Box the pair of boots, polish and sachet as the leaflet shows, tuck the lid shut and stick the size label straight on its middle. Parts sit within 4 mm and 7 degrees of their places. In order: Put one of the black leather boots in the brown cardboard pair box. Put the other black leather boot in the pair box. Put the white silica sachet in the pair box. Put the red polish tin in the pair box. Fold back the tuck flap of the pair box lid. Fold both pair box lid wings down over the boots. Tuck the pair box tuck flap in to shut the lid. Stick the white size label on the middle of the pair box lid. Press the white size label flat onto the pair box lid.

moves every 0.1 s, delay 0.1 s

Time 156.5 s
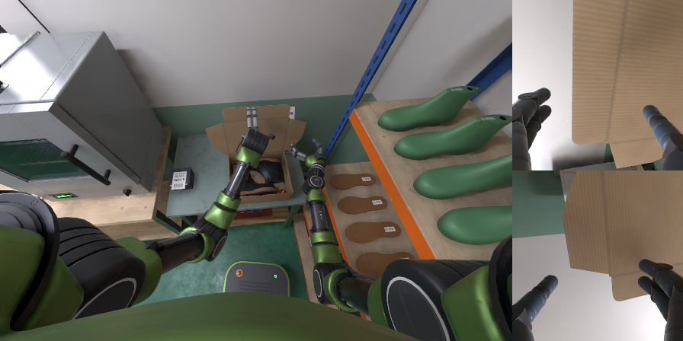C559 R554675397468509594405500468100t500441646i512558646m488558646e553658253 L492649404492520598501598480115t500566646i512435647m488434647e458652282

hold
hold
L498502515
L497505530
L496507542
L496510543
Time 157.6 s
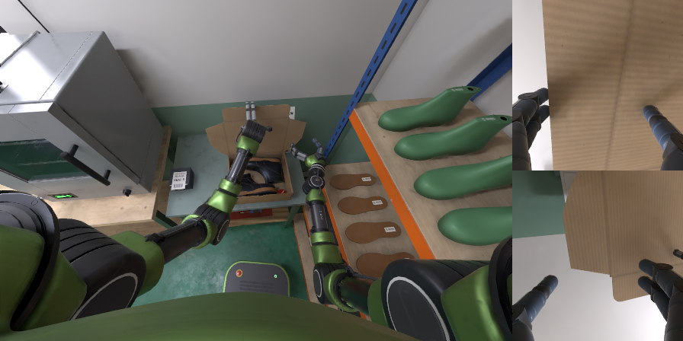C559 R554676396469509594405500468100t500441646i512558646m488558647e553658252 L490655419491520598501598480115t500566646i512435647m488434647e460647291

L501508472
L502510472
L502513473
L501517474i500504501m500505501
L501520475499500500500i500507502
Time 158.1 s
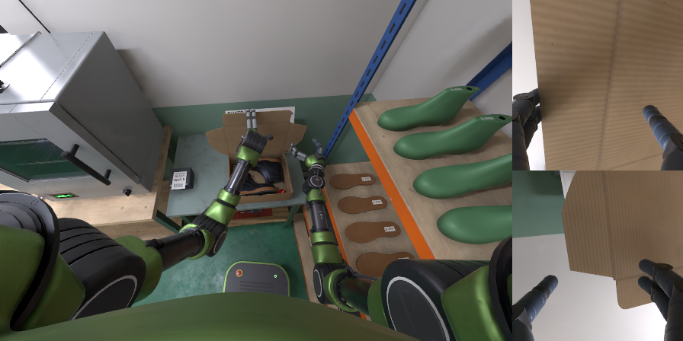C559 R554675397468509594405500468100t500441646i512558646m488558647e553658253 L491658410492520598501598480120t500566646i512429645m488429645e458651284

L501524477i500510503m500510503
L501528479i500514504m500514504
L500533483i500518505m500518505
L499538487i500523507m500523507
L499542491i500529509m500529509
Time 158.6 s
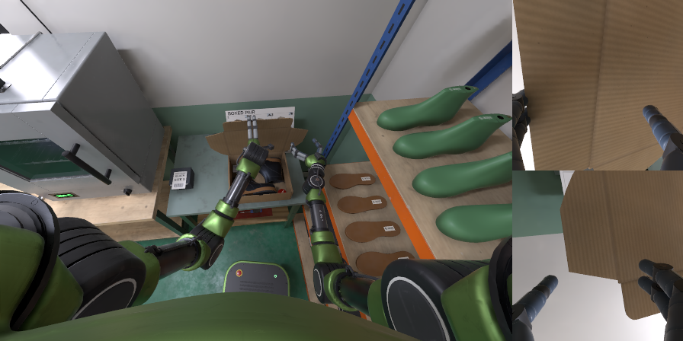C558 R554675398468509595405500468100t500441646i512558646m488558647e553658255 L492663403492517598502598483126t500566646i512418640m488418640e456654278

L498545496i500533510m500534510
L499537501i500527506m500527506
L499529500i500518503m500518503
L499511498i500512502m500512502
L499490495i500506501m500506501
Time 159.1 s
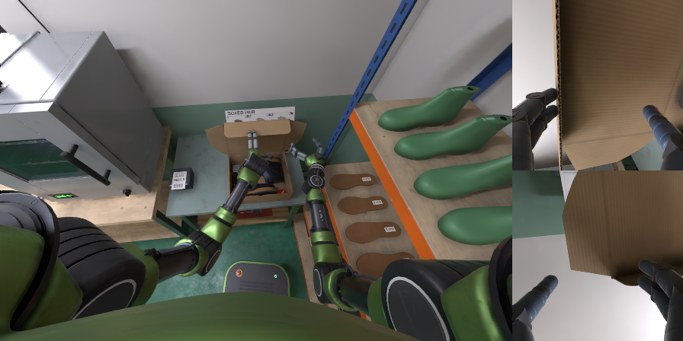C559 R554676397468509594405499468100t500441646i512558646m488558647e553658253 L492677399492520598502598480104t500566646i512445649m488445649e454655272

L499472494i500502501m500502501
L500461493i500498500m500498500
L500455491i500496500m500496500
L500454490i500494499m500494499
L500465491i500493498m500492498
